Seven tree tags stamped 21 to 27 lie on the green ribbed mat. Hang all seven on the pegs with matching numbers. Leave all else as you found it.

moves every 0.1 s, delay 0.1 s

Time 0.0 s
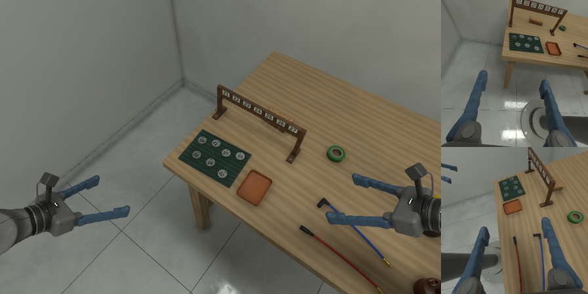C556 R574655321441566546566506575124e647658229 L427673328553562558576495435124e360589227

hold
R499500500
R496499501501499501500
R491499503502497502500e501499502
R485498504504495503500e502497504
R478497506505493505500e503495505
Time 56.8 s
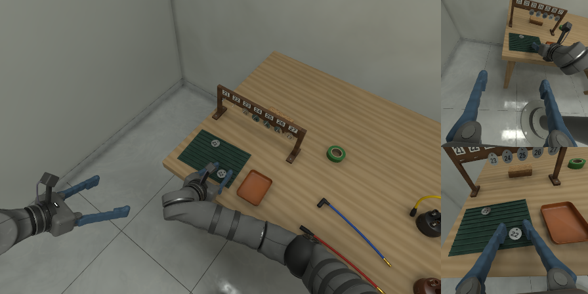C556 R503705365545554571584500446038e551672290 L427673328553562558576495435124e360589227

R500509500
R501508500499500500504
hold
R501507500499500501504
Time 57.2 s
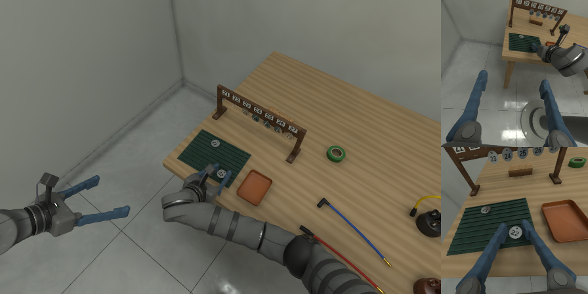C556 R502705366545554571584500446033e551672290 L427672328553562558576495435124e360589227

hold
R501508499
R501509499499500500507
hold
R501507499
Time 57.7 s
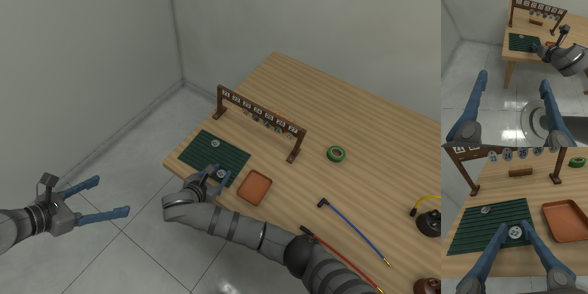C556 R502705366545553572585500447030e551672290 L427672328553562558576495435124e360589227

R501504499
R501497499
R501489500e502498503
R501479503500498498500
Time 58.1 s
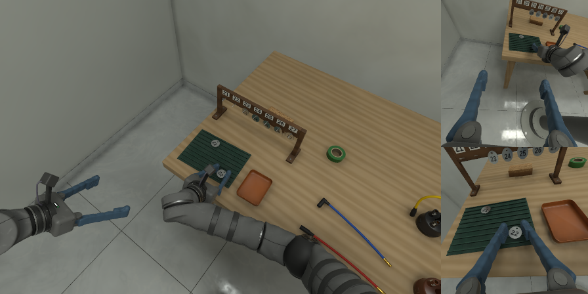C556 R502705365545554571585500447030e551673290 L427673328553562558576495435124e360589227

R501470509501495494500
R502467518503489485500
R503466525505483477500
R503471530507478470500
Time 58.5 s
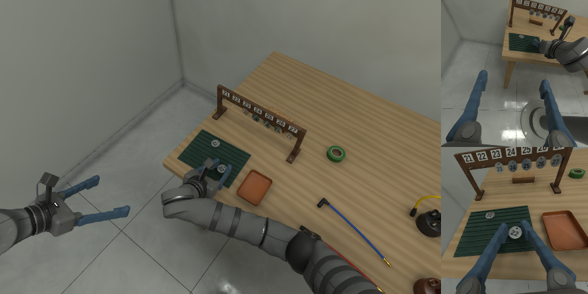C556 R503696369544549575588492453031e554668295 L427673328553562558576495435124e360589227

R503475531507476468500
R504480532507475467500
R504483532506475467500e530457534
R504485533506475466500
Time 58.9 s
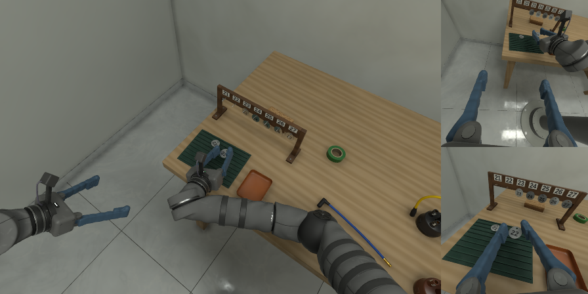C556 R504688379536526590589463475031e563657305 L427673328553562558576495435124e360589227

R504487533506475466500
R504489533506474466500
R504490533506474467500
R505491533506474467500
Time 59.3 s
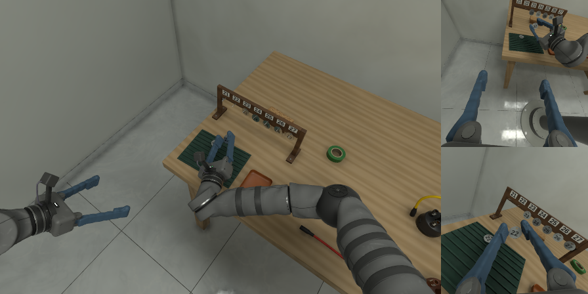C556 R505683390515508599573431495031e571641315 L427673328553562558576495435124e360589227

R506492534506475467500
R508492537506477469500e520458511
R510493538505480473500e522470506
R511495533503486482500e521485502
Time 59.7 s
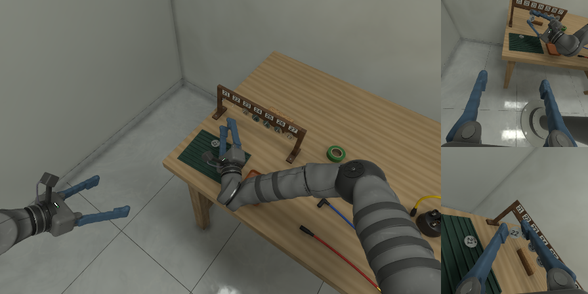C556 R507680402489500599543410504031e577627319 L427673328553562558576495435124e360589227

R510497525501492489500e518495499
R507499515
hold
R501500502500499500500
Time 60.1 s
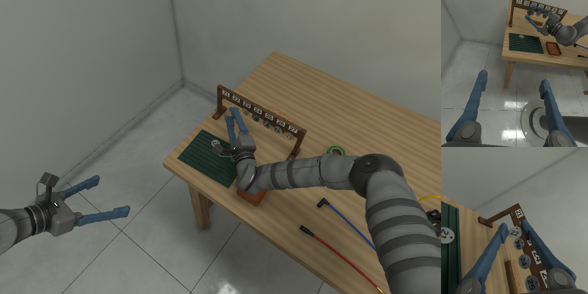C556 R510679410479500598530405506031e581626319 L427673328553562558576495435124e360589227

hold
R500500500
hold
hold
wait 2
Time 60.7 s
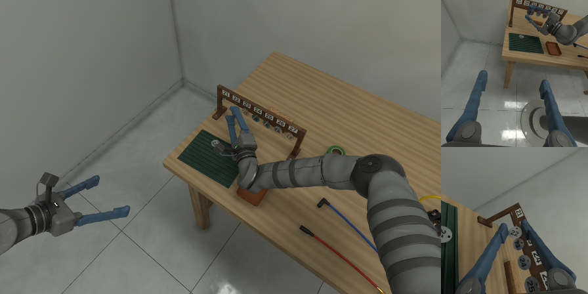C556 R510679410479500598530405507031e582626319 L427673328553562558576495435124e360589227

hold
R498500503
R495500505e497507499
R494500508e496509498
R494501508e497510498
R497502508
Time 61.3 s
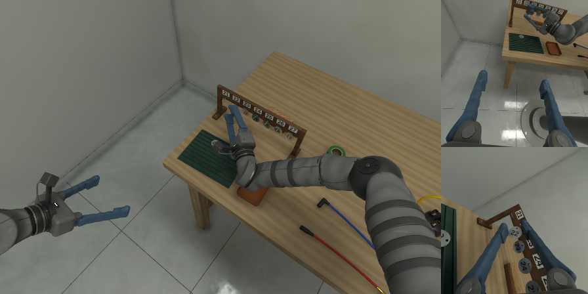C556 R508680412479500598530405507031e581628318 L427673328553562558576495435124e360589227

R498501507
R501501506
R503502505
R505502506
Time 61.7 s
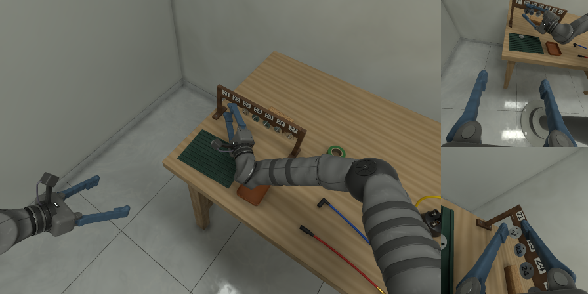C556 R508680414479500598530405507031e580629318 L427673328553562558576495435124e360589227

R506502507
R505501507
R505501506
hold
